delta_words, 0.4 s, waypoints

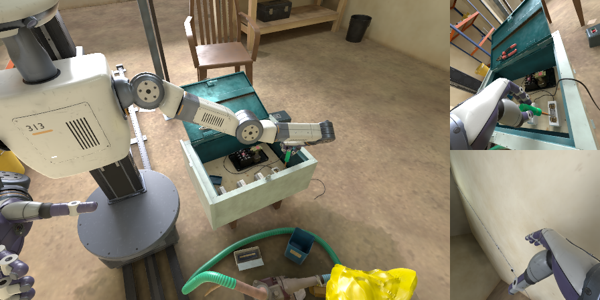R -216 277 127, 100 -1 -6, -6 -41 -91, 96, tips 15 -12 123, 21 106 124, 4 106 125, -13 107 122, -28 104 102. L 282 784 750, -8 100 2, 78 7 -63, 11, tips 15 -33 125, 24 -57 125, 7 -61 126, -10 -41 62, -22 -40 56. Base. Camera 1200, -2 71 70, 100 2 0

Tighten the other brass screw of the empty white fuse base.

R right 0 L left 2 down 3 near 1 tipnear 2 cw 2 tipleft 1 close 11t500495498i500501499m499503499r500500500l500500499 B500500500
